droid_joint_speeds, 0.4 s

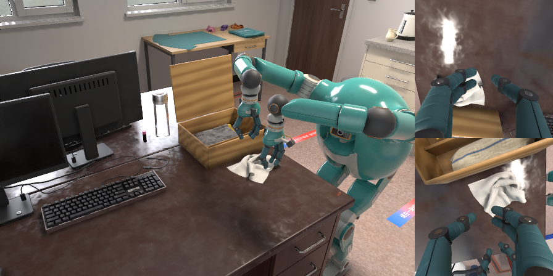R joints 136 67 -83 97 110 -95 -106, 524 -157 182, 0 0 -100, -97 25 0, 27, tips 0 -23 145, 12 21 147, -12 21 147. L joints 140 41 -92 83 -67 84 77, 531 -8 137, 1 0 -100, 99 12 1, 25, tips 0 22 146, 12 -21 147, -12 -21 147. Torso joints 323. Base. Camera 1260 663 810, -48 -72 -51, -83 55 1

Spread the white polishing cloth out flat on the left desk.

[-0.12, 0.24, 0.05, -0.01, -0.07, -0.04, -0.69, 0.79, 0.000, 0.000, 0.000, 0.000, 0.000, 0.000, 0.000, 0.000, 0.000, 0.01, -0.33, -0.16, -0.03, 0.02, -0.26, 0.82, 0.80, 0.000, 0.000, 0.000, 0.000, 0.000, 0.000, 0.000, 0.000, 0.000, -0.003, 0.000, 0.000, 0.000]
